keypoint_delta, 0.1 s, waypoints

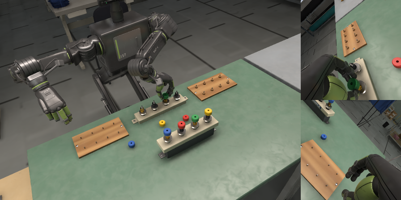R -392 596 595, -1 100 1, 67 1 -74, 25, tips 15 27 125, 23 66 125, 6 67 125, -10 41 66, -21 38 59. L 1 663 760, 1 100 1, -80 1 -60, 21, tips 15 -28 124, 24 -64 126, 6 -65 126, -10 -40 66, -21 -39 60. Base. Camera 743, -7 67 74, 100 10 0

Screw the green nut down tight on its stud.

R500501500500499499500499499t500500500i500500500m500501500r500500499l500500500 L500500500512500510488501488t502486496i499508497m500506497r500500497l501500498 B500500500
